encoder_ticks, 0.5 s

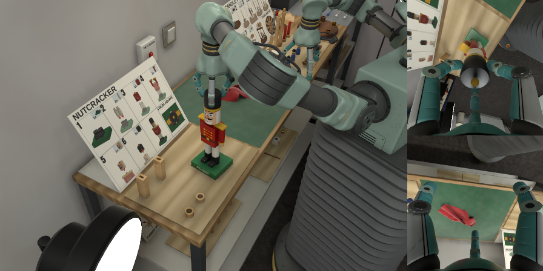R joints 101 12 -75 108 -120 129 143, 383 9 242, 0 0 -100, 0 100 0, 142, tips 0 -82 147, 71 41 147, -71 41 147. L joints -4 123 14 106 -89 106 -115, 360 443 303, 1 0 -100, -21 -98 0, 51, tips 0 33 146, 29 -18 147, -29 -17 147. Torso joints 355. Base. Camera -334 996 931, 60 -45 -66, -60 -80 -1
3202,2183,1199,3276,682,3518,3676,142,0,-82,147,71,41,147,-71,41,147,1998,3453,2205,3255,1030,3256,743,51,0,33,146,29,-18,147,-29,-17,147,355,0,0,2048

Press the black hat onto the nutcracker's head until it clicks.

3203,2183,1199,3276,683,3519,3676,142,0,-82,147,71,41,147,-71,41,147,2071,3490,2174,3192,1029,3356,626,74,0,45,146,39,-23,147,-39,-23,147,355,0,0,2048
